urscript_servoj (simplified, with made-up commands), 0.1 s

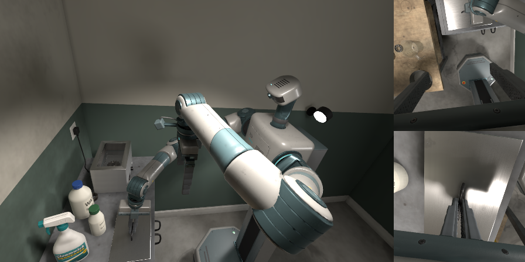R joints 66 -1 -73 64 -123 86 -30, 692 100 26, 12 9 -99, -99 0 -12, 7. L joints 124 39 -94 110 -59 97 -108, 499 182 437, 0 0 -100, 0 -100 0, 128. Torso joints 829. Camera 601 663 906, -22 -83 -50, -97 19 12
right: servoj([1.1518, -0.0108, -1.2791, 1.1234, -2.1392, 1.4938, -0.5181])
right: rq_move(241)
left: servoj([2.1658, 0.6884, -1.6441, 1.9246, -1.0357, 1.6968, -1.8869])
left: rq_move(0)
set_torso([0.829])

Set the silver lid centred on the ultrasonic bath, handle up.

right: servoj([1.1927, 0.0192, -1.2409, 1.2024, -2.1110, 1.5725, -0.4927])
right: rq_move(255)
left: servoj([2.1659, 0.6884, -1.6442, 1.9267, -1.0359, 1.6958, -1.8852])
